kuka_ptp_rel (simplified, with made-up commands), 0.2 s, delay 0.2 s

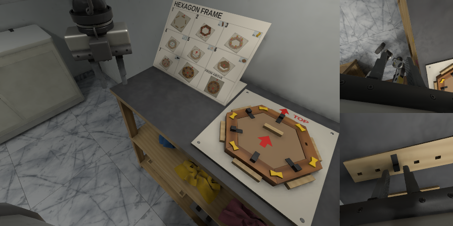R joints 84 115 -100 115 -95 76 31, 221 -517 53, -1 0 -100, 50 87 -1, 29. L joints 111 57 -97 114 -75 95 -93, 389 230 212, 0 0 -100, 50 -87 0, 38. Torso joints 416. Base. Camera 116 20 447, 65 16 -74, 25 -97 0

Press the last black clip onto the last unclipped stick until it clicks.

R: PTP_REL {A1 -0.38, A2 -0.54, A3 -0.94, A4 -0.44, A5 -0.33, A6 -1.25, A7 0.19}
L: PTP_REL {A1 -0.03, A2 -0.06, A3 -0.02, A4 -0.08, A5 -0.01, A6 -0.01, A7 -0.02}
